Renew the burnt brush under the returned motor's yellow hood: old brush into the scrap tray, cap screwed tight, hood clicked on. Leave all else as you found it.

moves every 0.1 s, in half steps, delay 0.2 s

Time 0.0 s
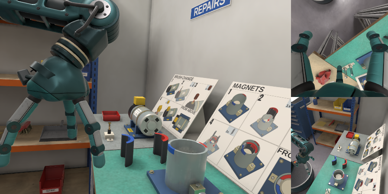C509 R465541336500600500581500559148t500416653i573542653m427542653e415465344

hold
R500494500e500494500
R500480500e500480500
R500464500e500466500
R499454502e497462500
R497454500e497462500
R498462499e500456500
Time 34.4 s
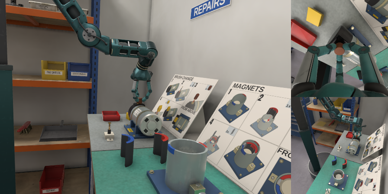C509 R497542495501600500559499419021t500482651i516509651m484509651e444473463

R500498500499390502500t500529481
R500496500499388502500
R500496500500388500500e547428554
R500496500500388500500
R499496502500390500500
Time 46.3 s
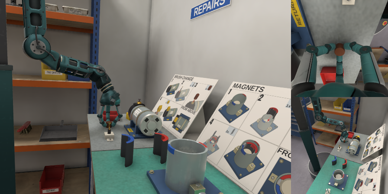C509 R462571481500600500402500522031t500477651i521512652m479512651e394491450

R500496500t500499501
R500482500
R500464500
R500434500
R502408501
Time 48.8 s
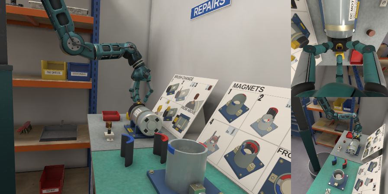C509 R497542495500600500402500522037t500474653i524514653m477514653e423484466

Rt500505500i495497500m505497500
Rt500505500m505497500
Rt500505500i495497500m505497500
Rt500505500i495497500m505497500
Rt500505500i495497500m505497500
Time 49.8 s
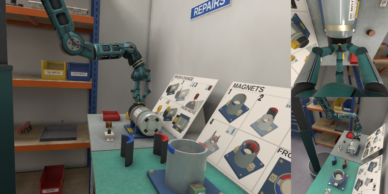C509 R497541495500600500402500522008t500488653i512507654m490506654e422484466

Rt500506496i490494494m509495494
Rt500510494i486492490m514492490
R500492500t500510494i486492491m514492491
R500478500t500507496i489494493m512493493
R500464500
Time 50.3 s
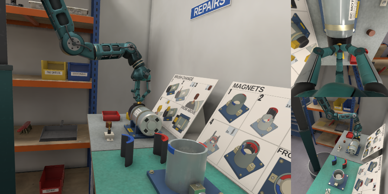C509 R497541495500600500402500522003t500491651i509505652m492505652e422484466

R500456500
R500456500m511494494
R500460500
R500472500
hold
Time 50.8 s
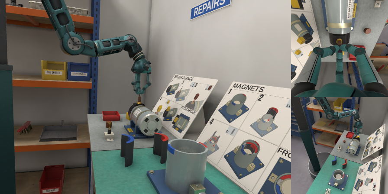C509 R497530495500600500402500522003t500491651i509505652m492505652e423484466

R500498500
Ri489494493m512493493
Ri488494493
R493500502502502501500t500507497
R482502509504504501500t500507496m512493492
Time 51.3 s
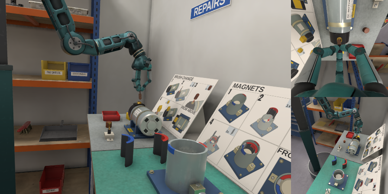C509 R497529495500600500402500522003t500491651i509505652m492505652e424484467

R464504519509506502500
R441506531513512503500
R420508541516516506500
R414508545519518508500
R412512547521518509500
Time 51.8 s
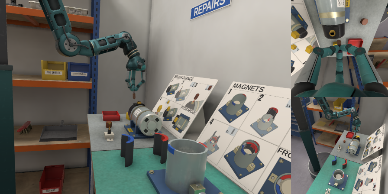C509 R485530502498600509405495530002t500491651i509505652m492505651e416486465

R415520547520516511500
R422534545520514511500
R433550541522512511500
R451568532524510509500
R472582521524506509500
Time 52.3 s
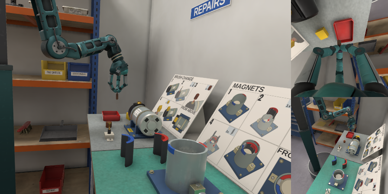C509 R463537515493596529411481541002t500491651i509505652m492505651e405489460

R489588514521502506500
R497586510519500505500
R499572504513500503500
R502550501
R502526501t500507497i487493493m512493493
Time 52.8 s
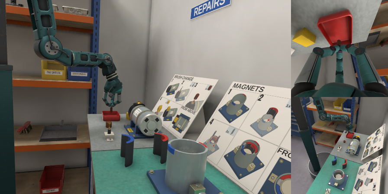C509 R459559519488588545414469539002t500491651i509505652m492505651e402490457

R500510500
hold
hold
hold
Rt500503498i493497496m506496496
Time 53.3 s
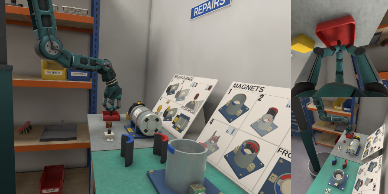C509 R459562519489588546413469539002t500491651i509505652m492505651e403490457

Rt500499500i499500500m501500500
Ri501500500m499500500
Rt500498500i501501500m499501500
Rt500498500i502501500m498501500
Rt500497500i502501500m498501500
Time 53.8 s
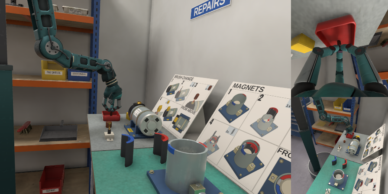C509 R459562519489588546413469539006t500490651i511506652m490505652e403490457

Rt500491501i507504500m492505500
hold
Rt500493501
hold
hold
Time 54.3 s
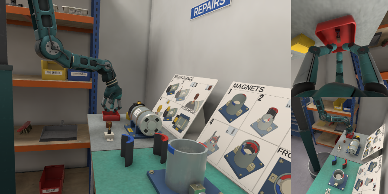C509 R459562520489588545413469539022t500481652i517510652m483510652e403490457

Rt500499500
R501492498
R502480491496500499500
R505464478487500497500
R508448465480500496500
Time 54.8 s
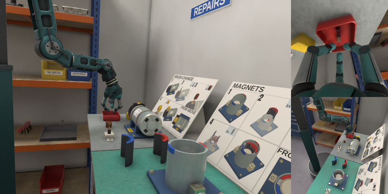C509 R459560519489589544413470540025t500479652i518510652m482510652e402490457

R509448445477502497500
R512462422478506498500
R515480406481510498500
R516492399483510499500
R514498398483510499500
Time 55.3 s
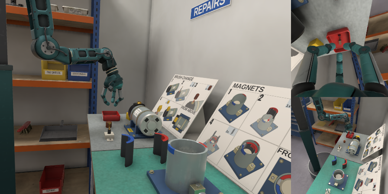C509 R462550502493596528415480548025t500479652i518510652m482510652e399491453

R514500398483512499500
R514500398483512499500
R514500398484512497500
R514498398483512496500
R514498398483512496500
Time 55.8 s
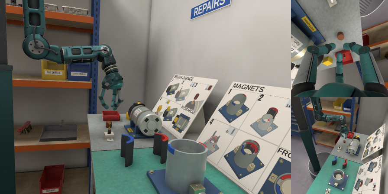C509 R466550471497599513421490560025t500479652i518510652m482510652e393491449

R514504401484510497500
R512512406485510496500
R510520428487508497500
R505528463
R503526487
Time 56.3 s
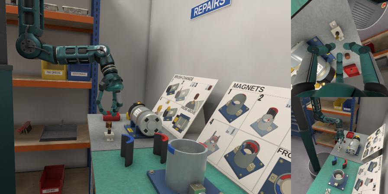C509 R468552448499600502426498567025t500479652i518510652m482510652e391491449

R501514498498502499500
hold
hold
hold
hold
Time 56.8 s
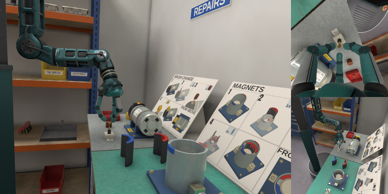C509 R469555447500600500427500568025t500479652i518510652m482510652e391491449

R500512500m499500500
R498526499t500503499i496497498m504498499
R498532499t500501500i499500500m500500501
R498530499t500503499i496497499m504498499
R500518500t500499501i502501501m499501501
hold
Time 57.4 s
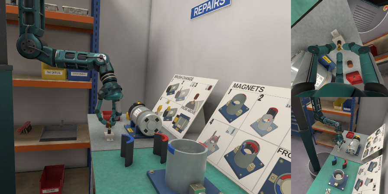C509 R469560446500600500427500568022t500480652i516509652m483510652e392491449

hold
hold
Rt500505500i496498500m504498500
hold
Rt500506500m505497500
Rt500506500i496498500m505497500
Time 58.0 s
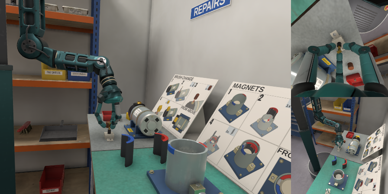C509 R469562446500600500427500568020t500482653i516509652m484509653e392491449

Rt500505500i496498500m504497500
Rt500506500i496498500m505497500
Rt500506500i496498500m505497500
Rt500506500i496498500m505497500
Rt500503498i497498498m503498498
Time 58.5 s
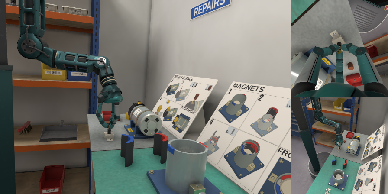C509 R469562446500600500427500568006t500490653i511506652m490506653e392491449

Rt500506496i492495495m509495494
Rt500510493i487492491m514492490
Rt500511493i486492491m514492490
R500494500t500510494m514492491
R500486500
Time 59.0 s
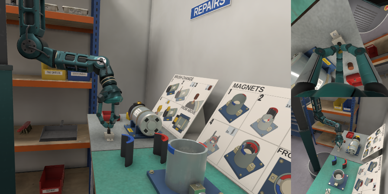C509 R469562446500600500427500568002t500492652i510506652m492505652e392491449

R500476500t500509495i487493492m513493492
R500468500m513493492
R501464498
R500464500
R500474500
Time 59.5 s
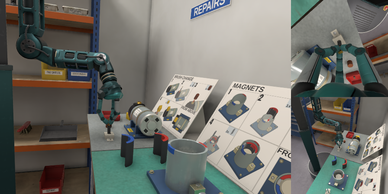C509 R469556446500600500427500568002t500493652i510506652m492505652e391491449

R500488500500498500500
hold
hold
hold
hold
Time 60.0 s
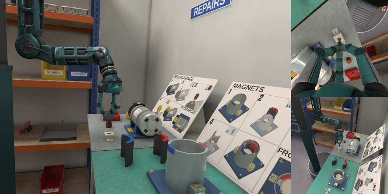C509 R468552446500600500426500568002t500493652i510506652m492505652e390491449

R502500501
hold
Ri486493492m514493492
Rm514494492
Rm514494492
Rm514494491
R500490500i486493491m514494491
R500476500i486493491m514494491
R503452503t500509496m514494492
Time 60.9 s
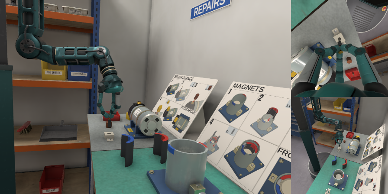C509 R469551446500600500426500568002t500493652i510506652m492505652e391491449

R505426507i486493492m514494492
R513414521i486493492m514494492
R523418542i486493492m514494492
R535436562i486493492m514494492
R543462577i486493492m514494492
